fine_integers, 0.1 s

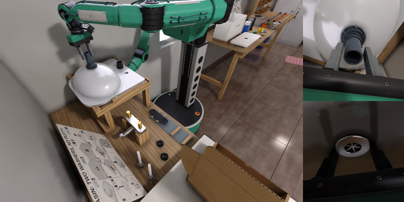R 694 -122 293, 44 6 90, 13 -99 0, 62. L 693 -122 402, 0 0 -100, 96 27 0, 40. Base. Camera 879 667 751, -43 -56 -70, -76 65 -5
69359,-12191,29282,-6835,-436,-29385,6193,69308,-12217,40151,-18905,-25035,-17,4001,0,0,0

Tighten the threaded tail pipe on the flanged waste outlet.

69386,-12169,29655,-6805,-424,-29380,4976,69247,-12212,40193,-20225,-23980,-25,4001,2,2,-3
